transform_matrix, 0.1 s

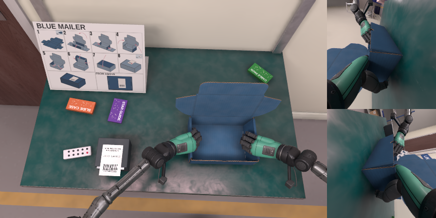R 530 -125 803, 60 12 -79, 0 99 15, 30, tips 15 24 124, 21 70 126, 4 69 125, -13 70 122, -28 72 109. L 542 122 809, 64 -12 -76, 0 99 -16, 30, tips 15 -24 125, 21 -70 125, 4 -69 125, -13 -70 122, -27 -72 109. Base. Camera 210 210 1848, 40 1 -91, 2 -100 0
right matrix: -0.802 -0.002 0.597 0.530 0.090 0.988 0.123 -0.125 -0.591 0.152 -0.792 0.803; gripper: 0.030; thumb: 0.015 0.024 0.124; index: 0.021 0.070 0.126; middle: 0.004 0.069 0.125; ring: -0.013 0.070 0.122; little: -0.028 0.072 0.109
left matrix: -0.772 -0.004 0.636 0.542 -0.106 0.987 -0.122 0.122 -0.627 -0.162 -0.762 0.809; gripper: 0.030; thumb: 0.015 -0.024 0.125; index: 0.021 -0.070 0.125; middle: 0.004 -0.069 0.125; ring: -0.013 -0.070 0.122; little: -0.027 -0.072 0.109
base: 0.000 0.000 0.000

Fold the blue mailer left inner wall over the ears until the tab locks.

right matrix: -0.784 -0.013 0.621 0.534 0.084 0.989 0.126 -0.127 -0.615 0.150 -0.774 0.799; index: 0.021 0.069 0.126; middle: 0.004 0.070 0.125; ring: -0.013 0.070 0.121
left matrix: -0.747 0.005 0.665 0.544 -0.090 0.990 -0.108 0.124 -0.659 -0.140 -0.739 0.803; thumb: 0.016 -0.024 0.124; middle: 0.004 -0.070 0.125; little: -0.028 -0.072 0.109
